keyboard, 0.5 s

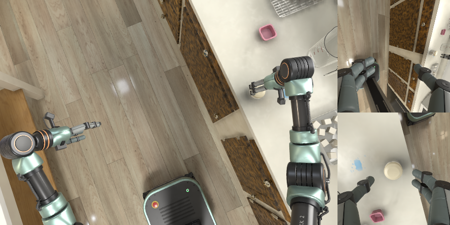R 361 933 221, -1 100 -1, -99 -1 -12, 78, tips 0 -50 146, 12 46 147, -12 46 147. L -291 864 59, 54 81 23, 75 -59 32, 82, tips 0 51 146, 12 -48 147, -12 -48 147. Camera 1064, -1 99 14, 100 1 0

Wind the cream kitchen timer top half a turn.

R> d1 f13 w9 e1 z4 L> d8 w1 i1 l3
